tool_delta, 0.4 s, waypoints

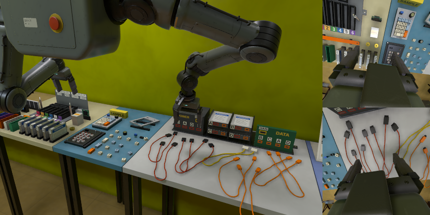R 123 442 951, 9 97 22, 92 0 -39, 94. L -488 369 1177, 11 97 24, 91 0 -40, 94. Base. Camera 593, 0 36 93, 100 -1 0

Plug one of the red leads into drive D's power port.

R544499562502493489442 L500500500500500500500 B500500500
